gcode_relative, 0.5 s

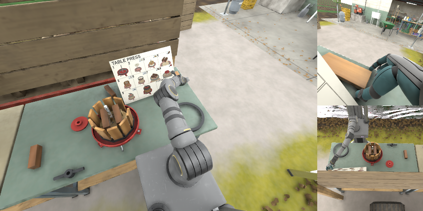R 640 -296 13, 52 0 -85, 0 -100 0, 39, tips 13 4 105, 12 74 106, 5 36 62. Base. Camera 8 134 747, 54 -20 -82, -34 -94 0

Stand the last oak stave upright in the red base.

G91 G1 X0.0 Y0.0 Z0.0 A0.0 B0.0 C0.0 S25.6
M100 (thumb) -0.1 8.3 0.0
M100 (index) 0.0 -8.5 0.0
